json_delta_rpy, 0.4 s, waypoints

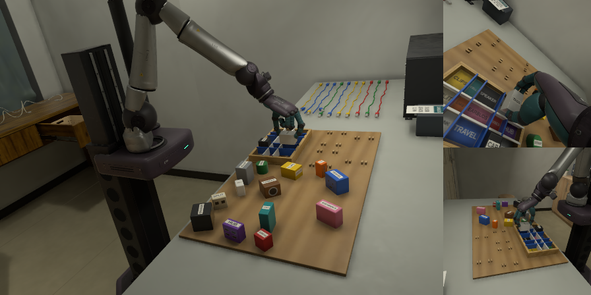R 505 196 871, -1 1 -100, 100 2 -1, 46, tips 16 16 125, 21 78 126, 4 77 126, -10 40 66, -21 39 60. Base. Camera 861 -785 1300, -49 77 -40, 87 47 -17

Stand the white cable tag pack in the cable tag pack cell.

{"arm": {"position": {"x": -1.6, "y": 0.0, "z": -4.2}, "rotation": {"roll": 0.0, "pitch": -0.2, "yaw": 0.6}, "grip": 0.33, "thumb": {"thumb_x": -0.1, "thumb_y": 9.7, "thumb_z": -1.0}, "index": {"index_x": 0.0, "index_y": -4.6, "index_z": 0.1}, "middle": {"middle_x": 0.1, "middle_y": -4.2, "middle_z": -0.7}, "ring": {"ring_x": -0.1, "ring_y": -0.1, "ring_z": 0.0}, "little": {"little_x": 0.0, "little_y": 0.1, "little_z": -0.1}}}
